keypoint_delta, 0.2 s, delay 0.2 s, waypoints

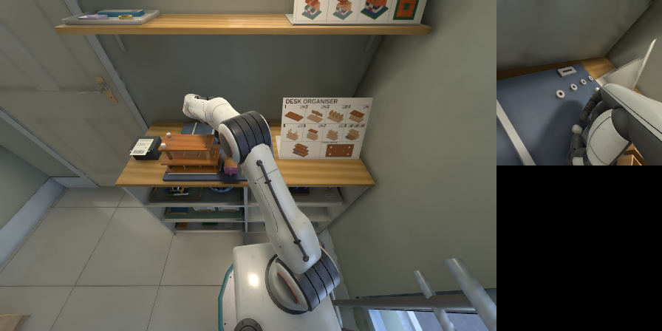R -106 629 693, -1 100 0, 93 1 36, 14, tips 24 41 155, 25 92 156, 9 62 105, -14 57 94, -31 56 84. Base. Camera 655, 0 77 64, 100 0 0

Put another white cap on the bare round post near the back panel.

R500506500504500501496500498t500502500i500498500m500500500r500500500l501500500 B500499500
